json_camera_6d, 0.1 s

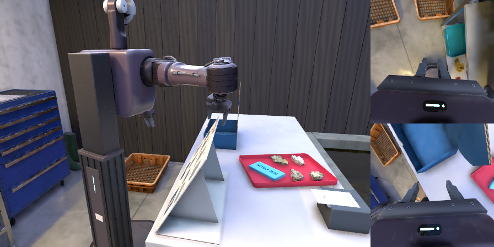R 155 -18 1187, -5 79 61, 78 41 -47, 71. L -231 11 1614, 29 86 42, 84 -2 -53, 26. Base. Camera 1342, -2 -95 -31
{"right": {"position": [0.155, -0.018, 1.187], "rotation": [0.621, -0.451, 0.641, 0.782, 0.406, -0.472], "gripper": 0.071}, "left": {"position": [-0.231, 0.011, 1.614], "rotation": [0.449, -0.514, 0.730, 0.845, -0.022, -0.535], "gripper": 0.026}, "base": [0.000, 0.000, 0.000]}

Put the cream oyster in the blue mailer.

{"right": {"position": [0.182, -0.009, 1.153], "rotation": [0.592, -0.477, 0.649, 0.804, 0.402, -0.438], "gripper": 0.071}, "left": {"position": [-0.231, 0.011, 1.614], "rotation": [0.449, -0.515, 0.730, 0.845, -0.022, -0.535], "gripper": 0.026}, "base": [0.000, 0.000, 0.000]}
